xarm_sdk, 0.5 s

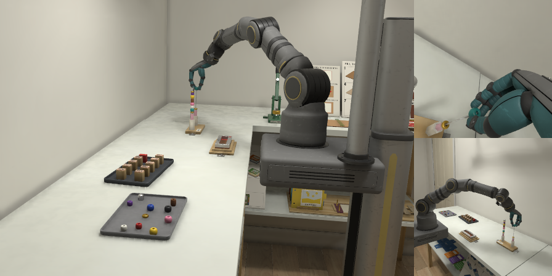R 444 -477 969, 0 0 -100, 92 -40 0, 9, tips 13 27 105, 20 50 106, 6 48 105. Base. Camera 182 1262 1174, 12 -97 -23, -99 -13 3
arm.set_servo_cartesian([443.7, -477.0, 968.7, 179.9, 0.1, 66.3])
arm.set_gripper_position(97)
arm.move_thumb(13.0, 27.2, 104.6)
arm.move_index(20.4, 49.7, 106.1)
arm.move_middle(5.6, 48.3, 105.4)
base.move(0.0, 0.0, 0.0)

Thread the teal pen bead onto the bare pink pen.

arm.set_servo_cartesian([444.1, -476.9, 907.6, 179.9, 0.0, 66.4])
arm.set_gripper_position(0)
arm.move_thumb(12.7, 29.7, 104.3)
arm.move_index(19.8, 46.9, 105.3)
arm.move_middle(5.5, 47.9, 105.3)
base.move(0.1, -0.1, 0.0)
